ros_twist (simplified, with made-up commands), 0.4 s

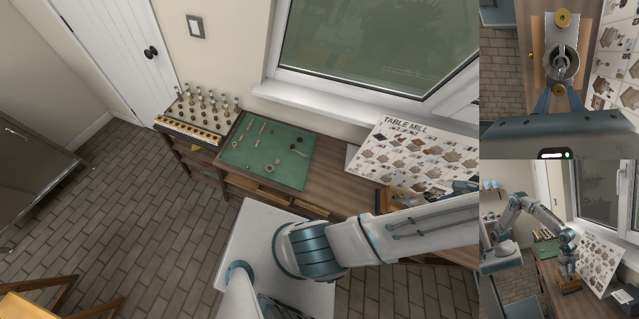R 398 -494 135, 0 0 -100, 100 7 0, 33. Base. Camera -14 173 754, 47 18 -87, 35 -94 0

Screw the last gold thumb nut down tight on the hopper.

twist: {linear: {x: 0.002, y: -0.001, z: -0.001}, angular: {x: 0.00, y: 0.00, z: 0.53}}
gripper: {position: 0.033}
cmd_vel: {linear: {x: 0.000, y: 0.000}, angular: {z: 0.000}}
